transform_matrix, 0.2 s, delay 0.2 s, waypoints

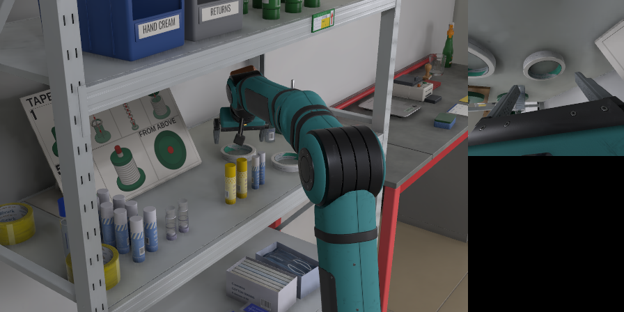R 591 -677 62, 33 -52 -79, 85 53 0, 110. Base. Camera -65 787 715, 38 -83 -40, -91 -41 0
matrix: -0.412 0.851 0.325 0.591 0.671 0.525 -0.524 -0.677 -0.616 0.002 -0.787 0.062; gripper: 0.110
base: 0.000 0.000 0.000

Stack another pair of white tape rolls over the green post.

matrix: -0.412 0.851 0.325 0.593 0.671 0.525 -0.524 -0.682 -0.616 0.002 -0.787 0.054
base: 0.001 0.000 0.000
